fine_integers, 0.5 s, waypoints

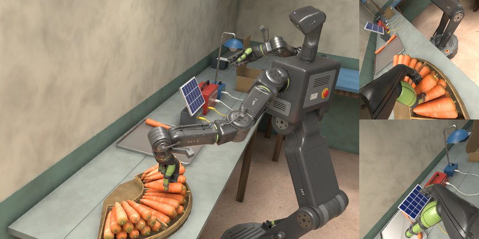R 415 10 389, 30 82 -49, 86 -45 -24, 96, tips 15 -12 123, 21 106 124, 4 106 125, -13 107 122, -28 104 102. L 18 721 119, -10 13 -99, -45 88 16, 25, tips 15 -27 124, 24 -68 125, 7 -66 125, -10 -42 56, -22 -42 51. Base. Camera -881 1528 915, 67 -62 -41, -64 -76 9
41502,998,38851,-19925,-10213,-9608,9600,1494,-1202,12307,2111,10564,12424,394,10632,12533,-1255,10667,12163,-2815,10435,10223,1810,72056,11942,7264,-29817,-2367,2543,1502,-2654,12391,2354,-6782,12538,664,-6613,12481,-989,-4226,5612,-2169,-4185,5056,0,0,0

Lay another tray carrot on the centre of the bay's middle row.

41508,1021,38851,-19935,-10219,-9598,9600,1492,-1200,12307,2112,10562,12425,393,10631,12533,-1256,10666,12164,-2816,10434,10224,1730,72107,9492,7266,-29826,-2376,1134,1502,-2954,12391,2354,-6582,12538,664,-6513,12481,-989,-4326,5612,-2132,-4186,5050,-9,-19,1
